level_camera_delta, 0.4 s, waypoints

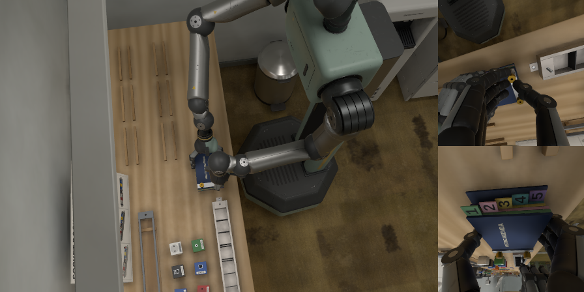R -55 1727 536, 4 89 -45, 99 3 15, 99, tips 0 -59 145, 23 55 147, 0 57 147, -23 57 146. L -5 1672 453, 1 100 1, -24 1 -97, 4, tips 0 12 145, 23 -9 147, 0 -10 147, -23 -10 147. Base. Camera 1758, -1 94 33, 100 1 0

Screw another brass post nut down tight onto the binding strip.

R500504501501500500485t500531499i500485501m500479501r500480501 L499499501499395499499t500500500i500500500m500500500r500500500 B500500500
